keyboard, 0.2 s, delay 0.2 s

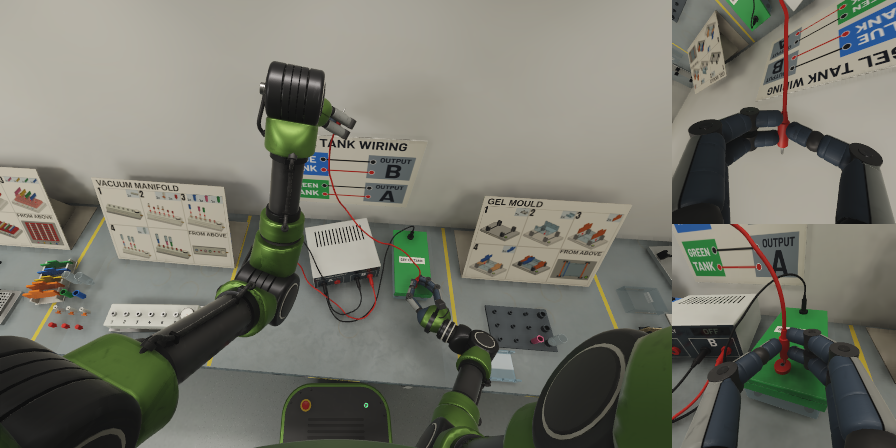R 247 870 345, -22 18 96, 97 -6 23, 4, tips 0 -11 145, 12 11 146, -12 10 146. L 6 430 523, 51 74 44, -72 9 69, 4, tips 0 11 128, 12 -10 130, -12 -11 130. Base. Head 0 57. Camera 1828, 0 84 54, 100 0 0

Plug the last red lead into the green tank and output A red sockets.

R> f1 x4 L> x4
